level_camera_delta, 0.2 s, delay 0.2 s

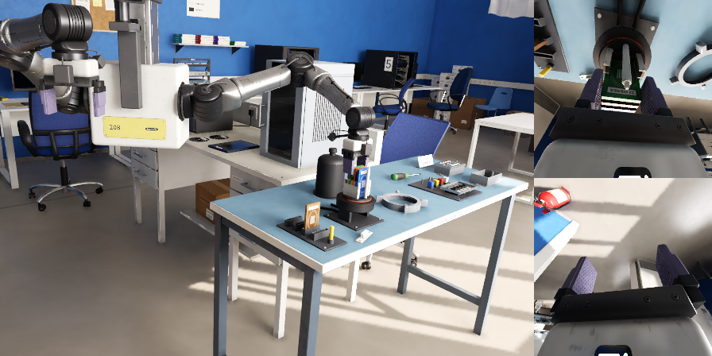R -404 157 932, 0 100 0, 100 0 -2, 94. L 318 397 1418, 1 100 -1, 77 0 63, 57. Base. Camera 575, 1 30 95, 100 -5 0

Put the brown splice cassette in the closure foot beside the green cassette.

R500500500 L500498500500500500515 B500500500
